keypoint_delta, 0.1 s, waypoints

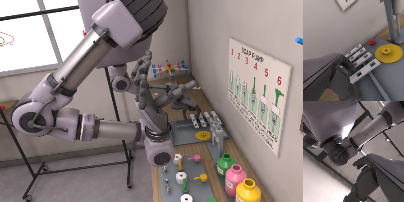R 19 153 443, 65 -75 -12, -76 -65 -8, 96, tips 15 -12 123, 26 105 124, 5 106 125, -16 106 122, -40 102 103. L 147 693 1133, 0 100 1, -100 0 -4, 51, tips 15 -14 125, 23 -79 125, 5 -79 125, -11 -40 66, -27 -38 59. Base. Camera 747, -6 44 90, 99 14 0

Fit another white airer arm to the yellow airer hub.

R500500501500500498500500498t500500500i500500500m500500500r500500500 L500509500505501499496501500t500500500i500500501m500500500r500500500l500500500 B500500500
